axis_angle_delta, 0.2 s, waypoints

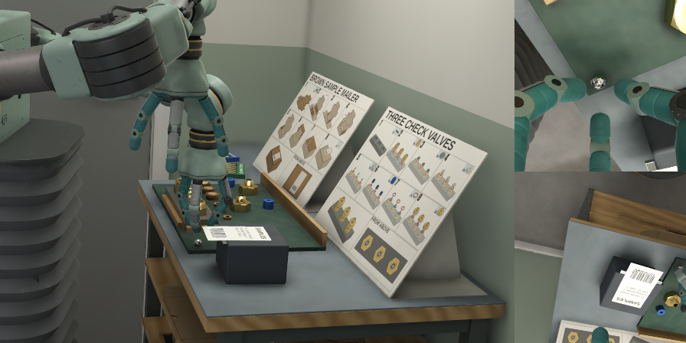R 403 -136 256, 0 0 -100, 0 100 0, 142, tips 0 -82 147, 71 41 147, -71 41 147. L 436 118 60, 0 0 -100, 94 33 0, 28, tips 0 22 147, 19 -11 146, -19 -11 147. Base. Camera 502 -1451 572, 2 97 -25, 100 0 7

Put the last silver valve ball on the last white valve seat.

right position: 0.0 0.0 0.0
left position: -0.1 -0.1 -3.5; rotation: -0.93 0.31 -0.18 0.1; gripper: 2.8; thumb: 0.0 0.0 0.0; index: 0.0 0.0 0.0; middle: 0.0 0.0 0.0
base: 0.0 0.0 0.0
